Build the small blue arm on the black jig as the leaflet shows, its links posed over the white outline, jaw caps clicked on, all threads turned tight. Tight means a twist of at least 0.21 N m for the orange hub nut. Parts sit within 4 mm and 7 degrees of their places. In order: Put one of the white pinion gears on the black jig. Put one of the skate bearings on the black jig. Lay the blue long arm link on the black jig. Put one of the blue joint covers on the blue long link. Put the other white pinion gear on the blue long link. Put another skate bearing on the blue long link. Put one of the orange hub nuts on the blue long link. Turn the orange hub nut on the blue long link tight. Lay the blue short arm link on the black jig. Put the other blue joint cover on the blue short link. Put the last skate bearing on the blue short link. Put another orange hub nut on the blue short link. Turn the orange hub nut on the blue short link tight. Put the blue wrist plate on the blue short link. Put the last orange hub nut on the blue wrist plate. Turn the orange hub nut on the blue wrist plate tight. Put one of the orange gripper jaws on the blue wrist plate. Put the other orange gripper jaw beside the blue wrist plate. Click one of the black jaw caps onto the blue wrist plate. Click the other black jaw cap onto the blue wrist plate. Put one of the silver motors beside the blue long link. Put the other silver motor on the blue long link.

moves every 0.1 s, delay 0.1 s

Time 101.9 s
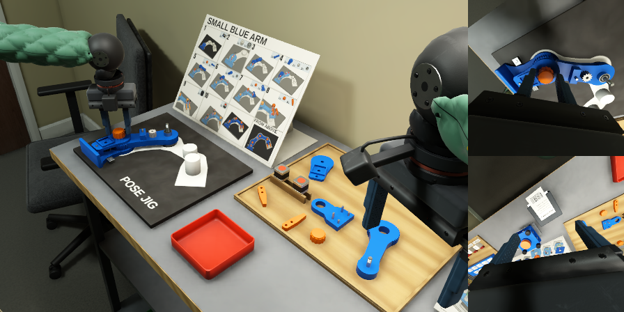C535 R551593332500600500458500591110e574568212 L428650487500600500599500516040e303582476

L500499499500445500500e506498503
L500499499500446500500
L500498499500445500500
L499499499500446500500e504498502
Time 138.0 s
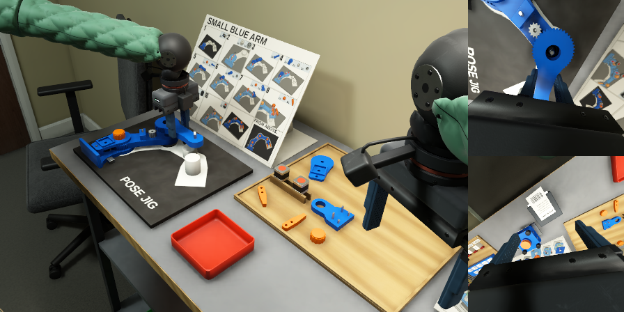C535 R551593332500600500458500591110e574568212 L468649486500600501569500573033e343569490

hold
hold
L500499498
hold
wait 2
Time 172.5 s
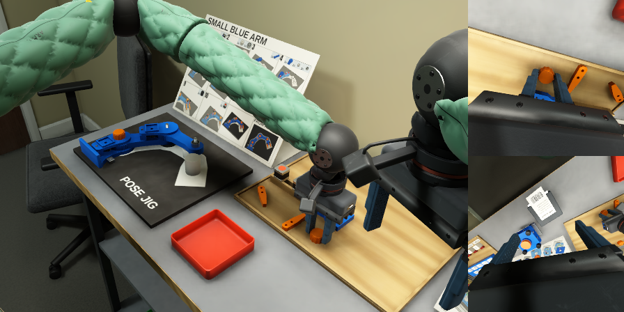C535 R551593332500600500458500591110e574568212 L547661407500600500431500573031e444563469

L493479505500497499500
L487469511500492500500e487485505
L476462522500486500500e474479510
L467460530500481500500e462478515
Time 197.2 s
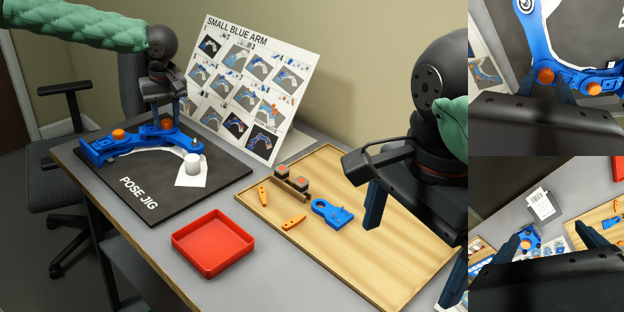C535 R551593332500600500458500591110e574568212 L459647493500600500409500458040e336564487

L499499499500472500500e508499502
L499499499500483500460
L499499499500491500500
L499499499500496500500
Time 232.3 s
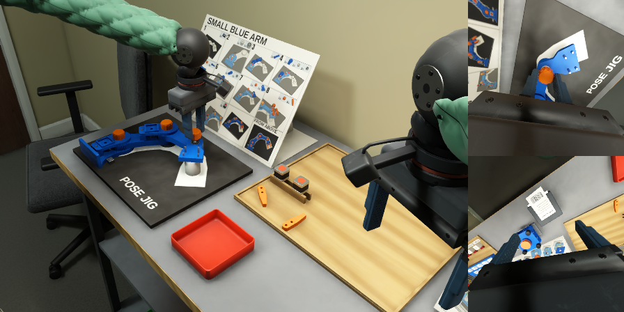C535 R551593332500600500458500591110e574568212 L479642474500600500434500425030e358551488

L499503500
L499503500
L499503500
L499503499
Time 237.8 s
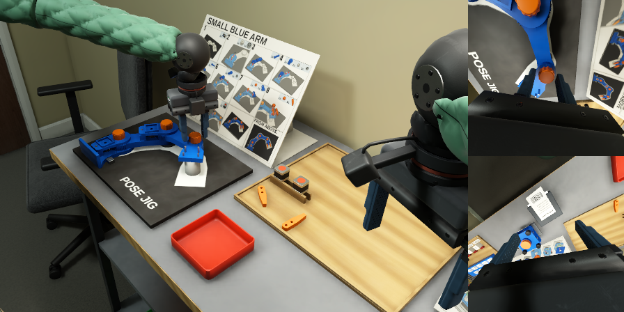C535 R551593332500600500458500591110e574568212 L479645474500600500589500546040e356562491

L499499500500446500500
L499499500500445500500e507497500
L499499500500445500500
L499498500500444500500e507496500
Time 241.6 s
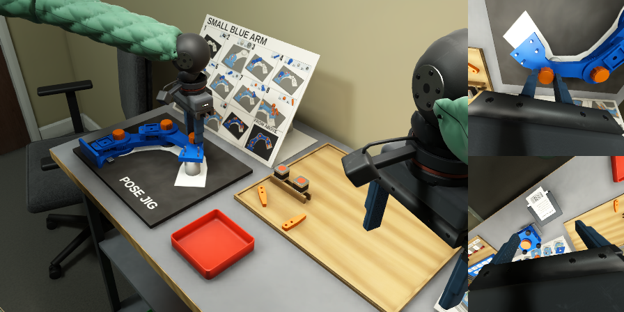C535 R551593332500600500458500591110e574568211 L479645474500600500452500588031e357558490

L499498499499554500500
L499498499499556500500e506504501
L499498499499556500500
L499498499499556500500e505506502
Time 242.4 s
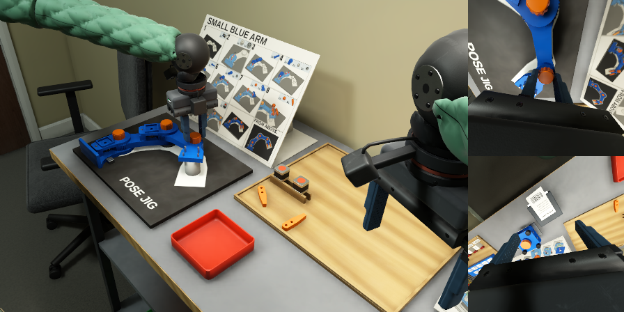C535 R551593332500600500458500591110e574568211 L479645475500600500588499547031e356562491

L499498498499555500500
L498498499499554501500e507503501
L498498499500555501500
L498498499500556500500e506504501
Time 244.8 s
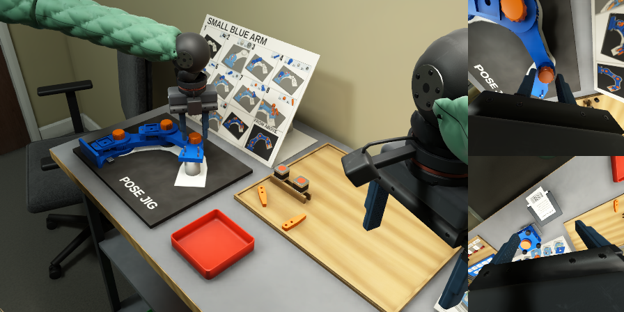C535 R551593332500600500458500591110e574568212 L479645474500600500596500528040e356563491

L499499500500445500500e507497500
L499498500500446500500
L499498500500446500500e507496500
L498499499500445500500
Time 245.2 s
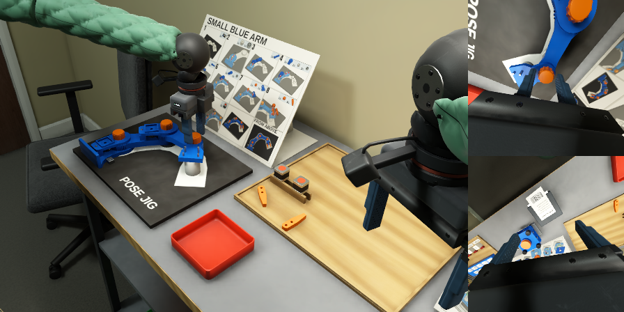C535 R551593332500600500458500591110e574568212 L479645474500600500553500585040e356561491

L499498499500446500500e507496500
L499499500500445500500
L499499500500445500500e508497500
L499499500500446500500
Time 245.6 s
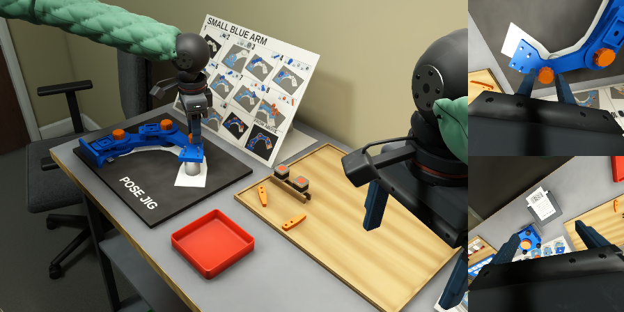C535 R551593332500600500458500591110e574568212 L479645474500600500462500593040e357559490

L499498499500446500500e507496500
L499499499500446500500
L499498500500445500500e509494499
L499499500500446500500
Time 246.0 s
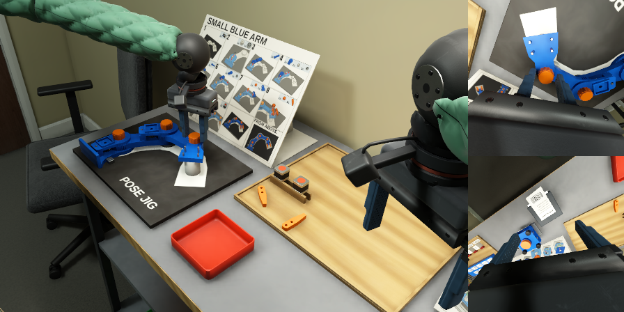C535 R551593332500600500458500591110e574568212 L479645474500600500406500535040e357557490

L499498500500446500500e508494499
L499498499500452500500
L499498499500460500500
L498500500500473500500
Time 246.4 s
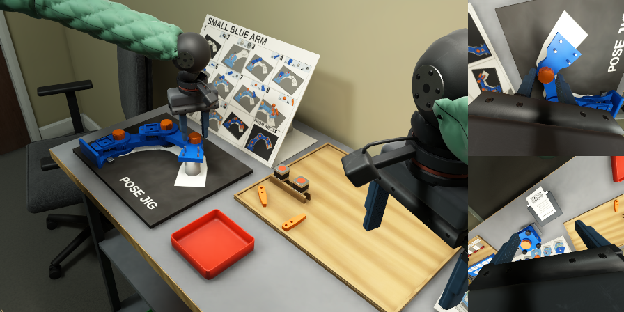C535 R551593332500600500458500591110e574568212 L479645474500600500408499461040e358554489

L498499500500482500460
L498499500500490500500e506498500
L499499500500495500500
hold
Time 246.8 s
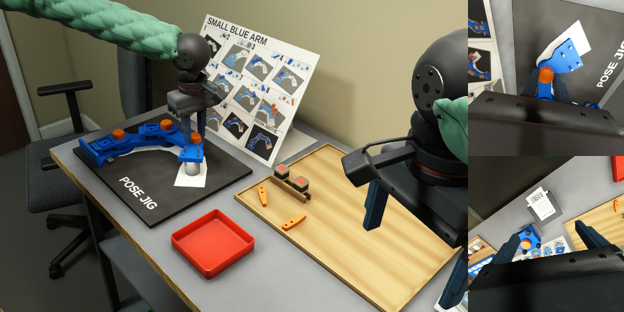C535 R551593332500600500458500591110e574568212 L479645474499600499420499440029e358554489

hold
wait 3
L499499500500513499500
L499499500500527499500
L499499500500540500500e505504502
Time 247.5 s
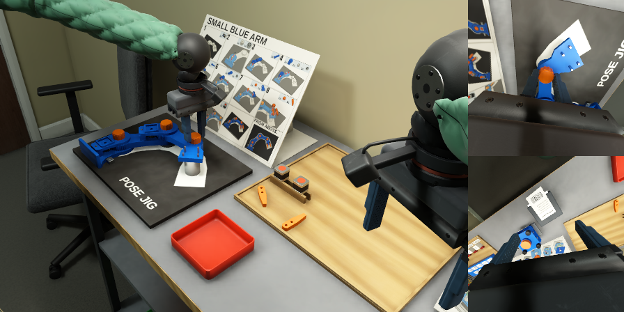C535 R551593332500600500458500591110e574568212 L479645474500600500416499445029e358554489

L499499499500550500500
L499499499500554499500e504506502
L499499499500555499500
L498499499500554500500e504507502
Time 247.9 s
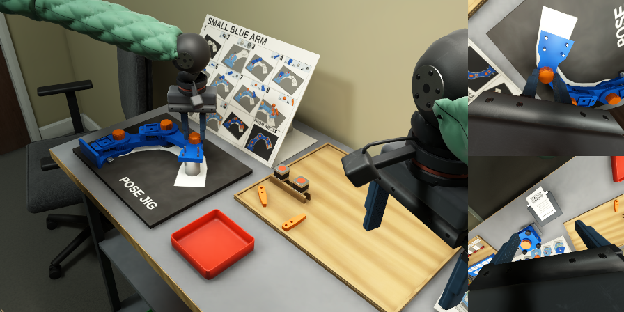C535 R551593332500600500458500591110e574568212 L479645474500600500401500513029e357556490

L498499499500555500500
L499499499500555500500e505506502
L499499499500555500500
L499499500500554500500e505506502
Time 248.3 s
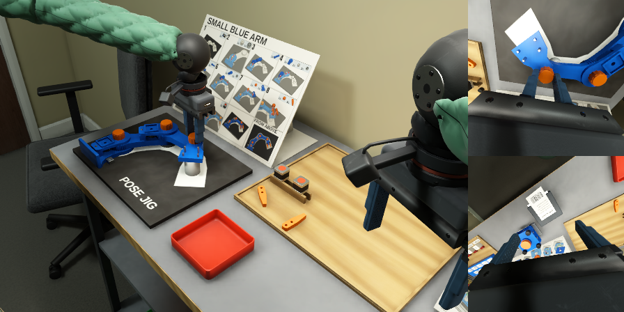C535 R551593332500600500458500591110e574568211 L479645474500600500444500583029e357559490

L498499500499555500500e505504501
L498499500500555500500
L498499500500555500500e504507502
L498499500499555500500
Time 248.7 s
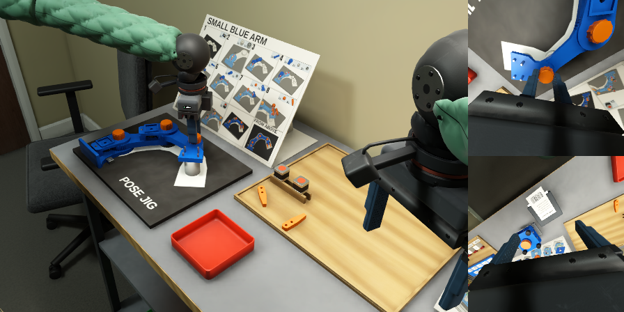C535 R551593332500600500458500591110e574568211 L479645474500600500513500599029e356561490

L498499500500554500500e506504501
L498499500500554500500
L499499500500556501500e506505502
L499499500500555501500e507504502
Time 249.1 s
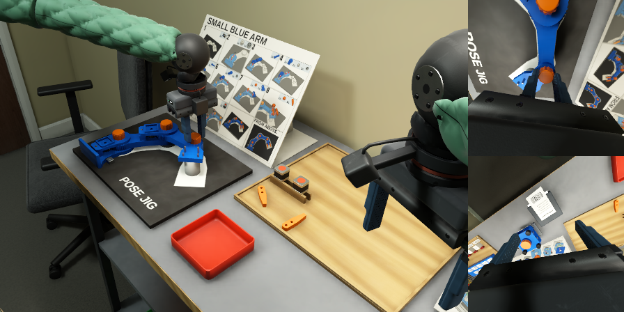C535 R551593332500600500458500591110e574568211 L479645474500600500587500548029e356563491

L499499500500555500500e506503501
L498499500500554500500
L498499500500555501500e506504501
L499499500500556501500
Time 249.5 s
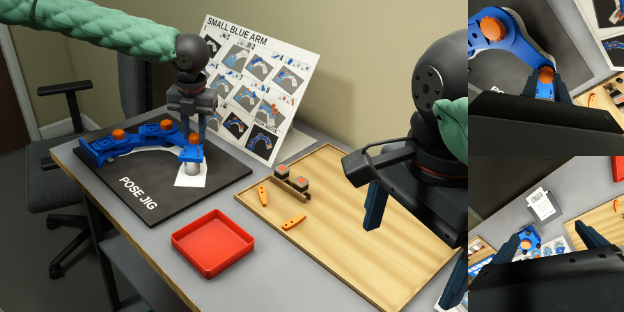C535 R551593332500600500458500591110e574568212 L479645474500600500595500468029e356564491

L499499500500554500500e506503501
L499499500500548500500
L499499500500541501500
L499499500500528500500
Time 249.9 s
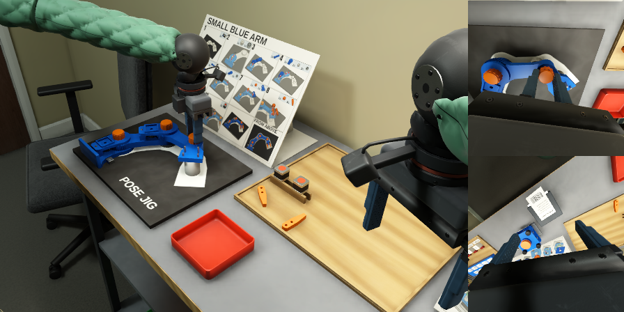C535 R551593332500600500458500591110e574569212 L479645474500600500550500413029e355565491

L499499500500517500511e506500501
L499499500500509500500
hold
hold
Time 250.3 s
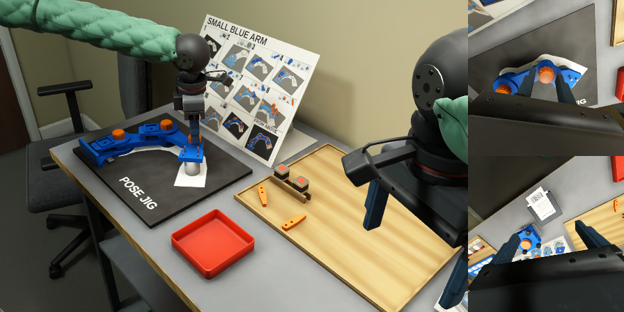C535 R551593332500600500458500591110e574568212 L479645474500600500513500401040e356566491

L499498499500497500500
L499498499500487500500
L499499499500474500500
L499499500500460500500e507497500
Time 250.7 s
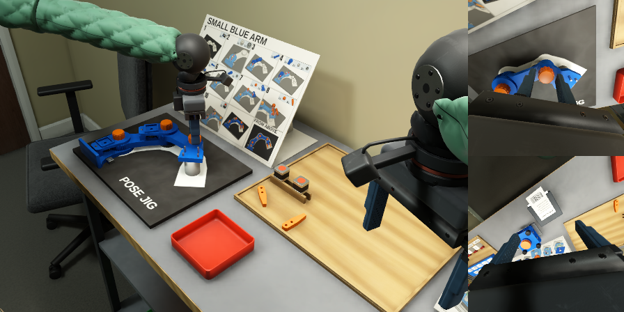C535 R551593332500600500458500591110e574568212 L479645474500600500522500402040e356566491

L499499500500451500500
L499498500501447500500e507496500
L498499499501446500500
L499498499500446500500e507497500
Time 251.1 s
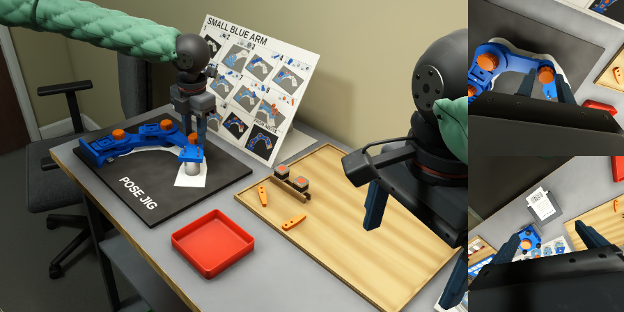C535 R551593332500600500458500591110e574568212 L479645474500600500580500440040e356564491

L499499500500444500500
L499499500500445500500e507497500
L498499500500446500500
L499498500500445500500e507497500
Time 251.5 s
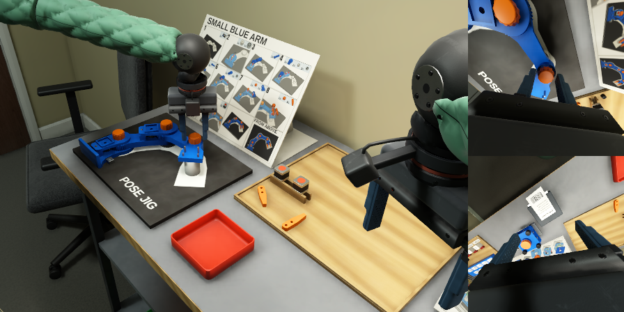C535 R551593332500600500458500591110e574568212 L479645474500600500598500518040e356563491

L499499500500445500500
L499499500500446500500e508496500
L498499499500445500500
L499498499500446500500
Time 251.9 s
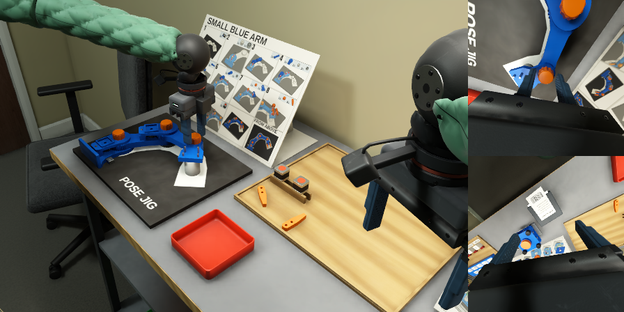C535 R551593332500600500458500591110e574568212 L479645474500600500552500585040e356561490

L499499500500446500500e508497500
L499499500500446500500
L499498499500444500500e507496500
L499499499500446500500
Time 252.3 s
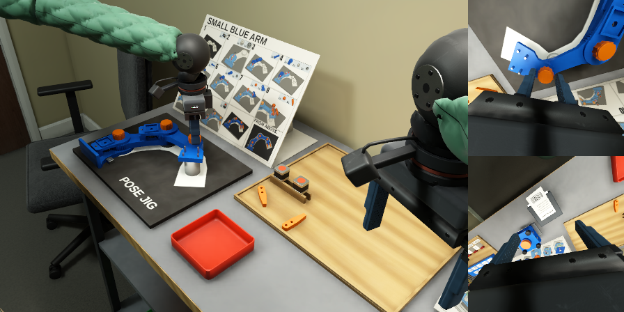C535 R551593332500600500458500591110e574568212 L479645474500600500472500596040e357559490

L499498500500446500500e506497500
L499499500500445500500e508494499
L499498500500446500500
L499499499500446500500e507497500
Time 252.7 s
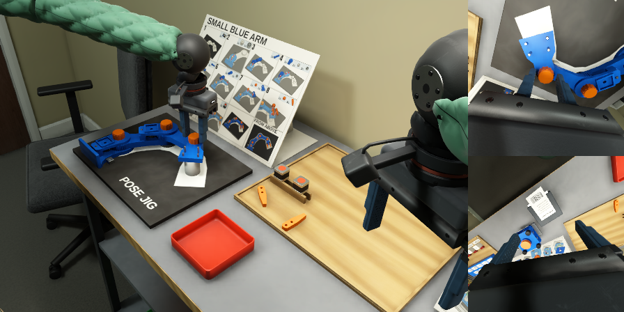C535 R551593332500600500458500591110e574568212 L479645474500600500410500543040e357557490

L498499500500447500500
L499498500501452500500e507496500
L499499500500460500500
L499499499500472500500
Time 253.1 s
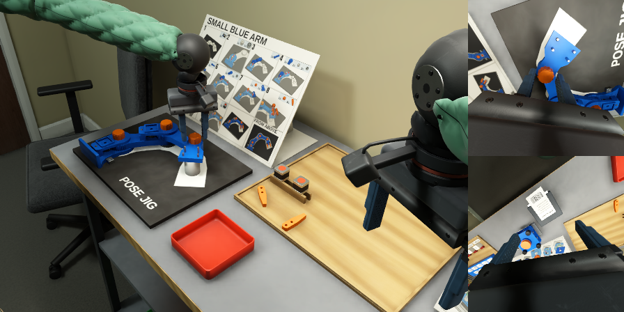C535 R551593332500600500458500591110e574568212 L479645474500600500406500467040e358555489

L498499499500483500460e506498500
L499499499500491500500
L499499500500496500500
hold
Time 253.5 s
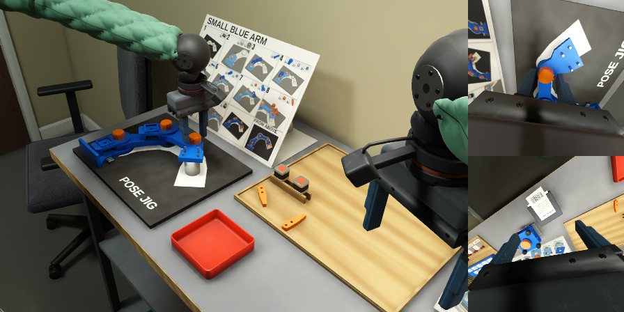C535 R551593332500600500458500591110e574568212 L479645474499600500420499440040e358554489

hold
hold
hold
hold
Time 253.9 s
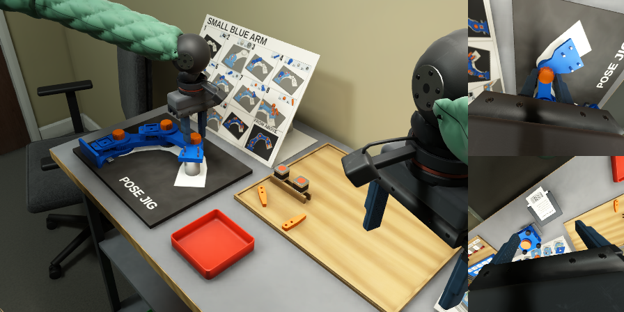C535 R551593332500600500458500591110e574568212 L479645474499600500421499439033e358554489

hold
L499498499500512500500
L499498499500527499500
L499498499500540499500e504503501
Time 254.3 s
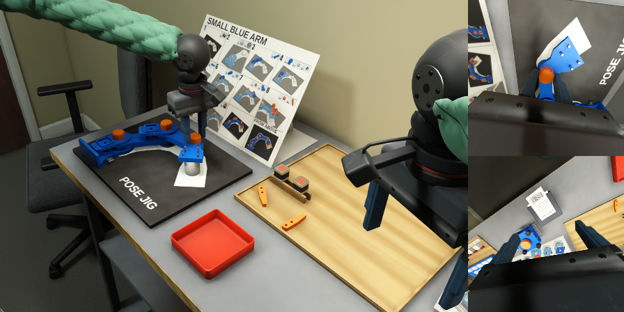C535 R551593332500600500458500591110e574568212 L479645474499600500413499450031e358554489

L499498499500550500500
L499498499500554500500e505506502
L499498499500555499500
L499498499500554500500e505506502
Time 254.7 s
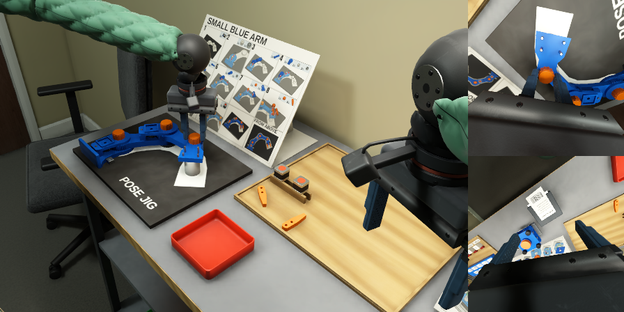C535 R551593332500600500458500591110e574568211 L479645474500600500403500523031e358556490

L498498499500555500500
L499498499499555500500e505506502
L498498499499555500500
L499498499500555500500e505506502
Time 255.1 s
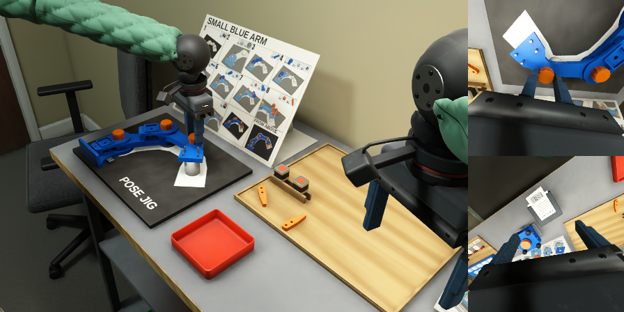C535 R551593332500600500458500591110e574568211 L479645474500600500452500588031e357559490

L498498500500554500500
L498498500499554500500e505504501
L498498500500554500500
L498498500500554500500e505507502
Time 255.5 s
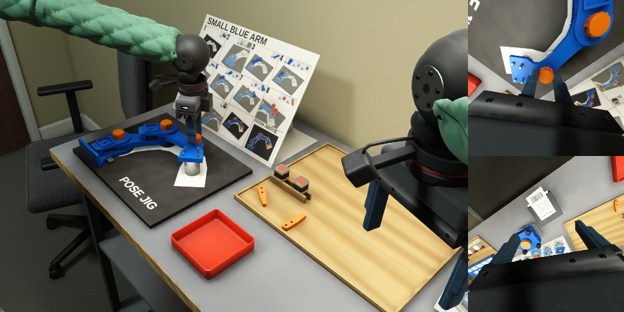C535 R551593332500600500458500591110e574568211 L479646474500600500533500594031e356561490

L498498500500555501500e506505502
L498498500500556500500
L498498500500555500500e506504501
L498498500500555501500
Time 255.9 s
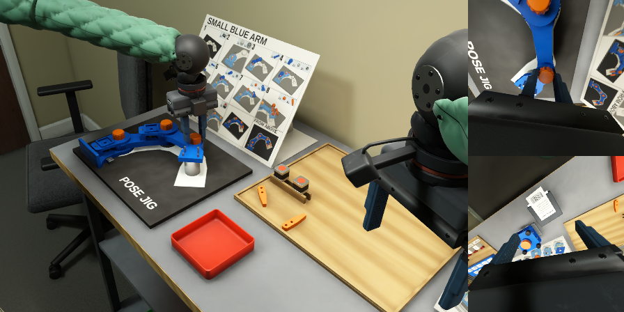C535 R551593332500600500458500591110e574568211 L479646474500600500592500539031e356563491

L499498500500556501500e508503501
L499498500500555500500
L499498500500555500500e507503501
L498498500500556501500
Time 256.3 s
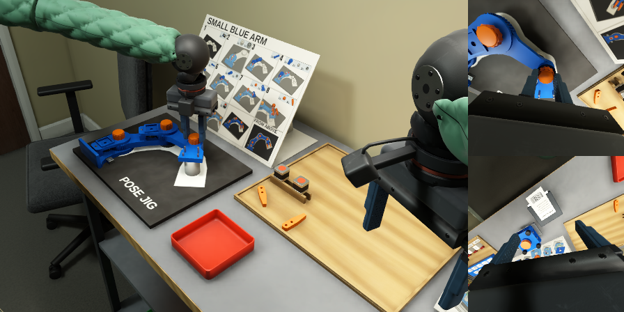C535 R551593332500600500458500591110e574569212 L479646474500600500591500458031e355565491

L499499500500555500500e505505502
L499499500500547500500
L499499500501539500500e506502501
L499498500500528500500
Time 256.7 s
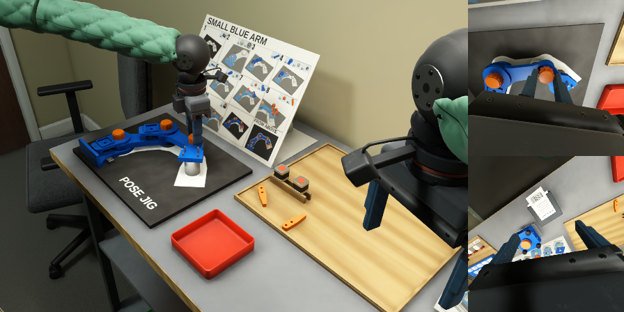C535 R551593332500600500458500591110e574568211 L479646474500600500536500407031e356566491

L499498500500518500510
L499498500501508500500
hold
L499499499500500500500
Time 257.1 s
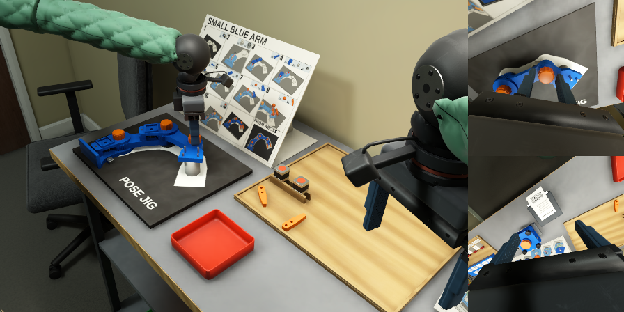C535 R551593332500600500458500591110e574568212 L479645474500600500514500401041e356566491

L499499499500498500500
L499499500500487500500
L499499500500474499500e506498500
L499499499500461499500
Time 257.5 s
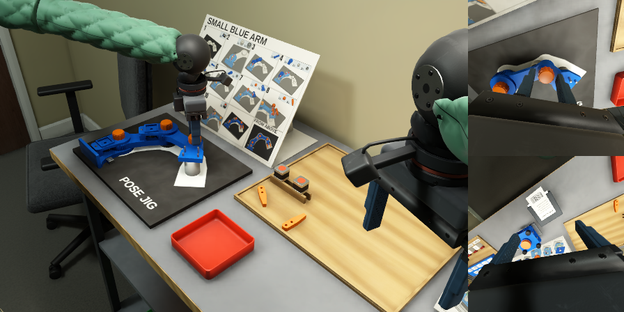C535 R551593332500600500458500591110e574568212 L479646474499600500527500404041e356566491

L499498499500451500500e507497500
L498499500500446500500
L499499500500446500500e505499501
L499499500500445500500
